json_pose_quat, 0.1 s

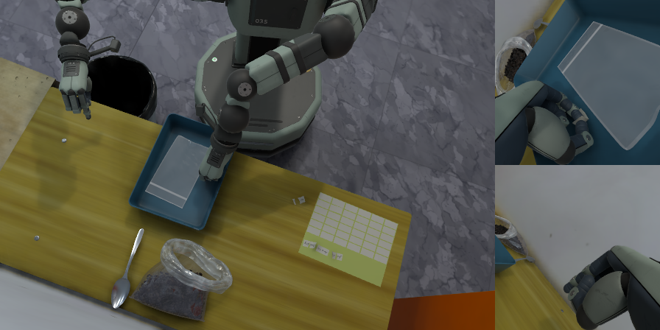R 488 -423 846, 62 13 -77, 77 6 63, 0, tips 18 37 68, 14 40 104, 5 37 62, -8 34 56. L 548 -146 702, -12 0 -99, -92 38 11, 0, tips 14 -32 90, 16 -44 91, 6 -37 56, -8 -35 50. Camera 890 -102 1715, -34 5 -94, -5 100 7
{"right": {"position": [0.488, -0.423, 0.846], "rotation": [0.197, 0.628, 0.703, 0.272], "gripper": 0.000, "thumb": [0.018, 0.037, 0.068], "index": [0.014, 0.040, 0.104], "middle": [0.005, 0.037, 0.062], "ring": [-0.008, 0.034, 0.056]}, "left": {"position": [0.548, -0.146, 0.702], "rotation": [0.051, 0.555, -0.830, -0.035], "gripper": 0.000, "thumb": [0.014, -0.032, 0.090], "index": [0.016, -0.044, 0.091], "middle": [0.006, -0.037, 0.056], "ring": [-0.008, -0.035, 0.050]}}

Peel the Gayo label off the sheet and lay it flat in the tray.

{"right": {"index": [0.014, 0.040, 0.105]}, "left": {"position": [0.545, -0.145, 0.702], "rotation": [0.010, 0.555, -0.832, 0.021], "thumb": [0.014, -0.031, 0.091], "index": [0.015, -0.048, 0.092], "middle": [0.006, -0.037, 0.060], "ring": [-0.008, -0.034, 0.056]}}
